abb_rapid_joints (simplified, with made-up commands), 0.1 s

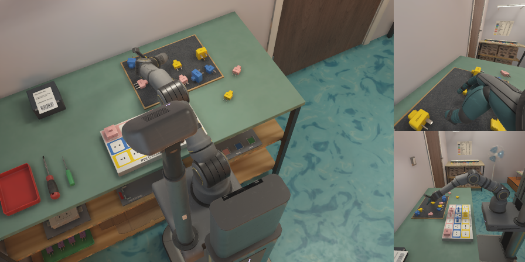R joints -6 51 -4 73 115 -39 -26, 695 -64 80, 64 4 -76, 4 -100 -3, 28, tips 13 11 104, 13 67 106, 5 37 62. Torso joints 486. Base. Camera -455 269 1415, 48 -21 -85, -44 -90 -3
MoveAbsJ [-6.2,51.3,-3.8,72.8,115.0,-38.7,-25.7], v10, fine, tool0;
g_MoveTo 28.3;
Set_thumb [12.9,11.1,104.4];
Set_index [12.6,67.4,105.7];
Set_middle [5.5,36.6,62.4];
Set_torso [485.7];
Set_base [0.0,0.0,0.0];

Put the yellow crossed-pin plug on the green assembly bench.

MoveAbsJ [-7.6,57.5,-4.4,64.7,109.7,-31.2,-25.3], v400, fine, tool0;
g_MoveTo 28.4;
Set_thumb [13.0,11.2,104.4];
Set_index [12.6,67.5,105.7];
Set_middle [5.5,36.8,61.8];
Set_base [0.0,-0.1,0.0];
